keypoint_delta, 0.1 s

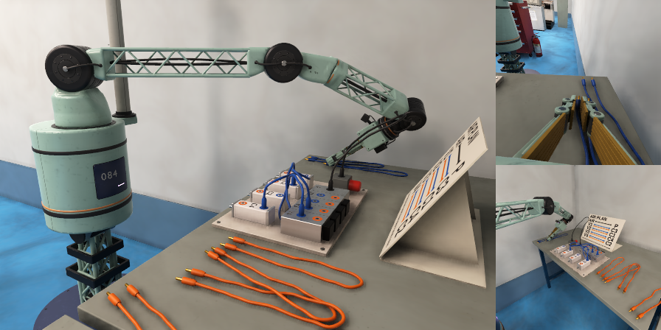R 343 379 1351, -62 61 50, 63 0 78, 11. Base. Camera 1208, 0 29 96, 100 0 0

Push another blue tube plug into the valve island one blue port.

R500495500507501508493501490 B500500500
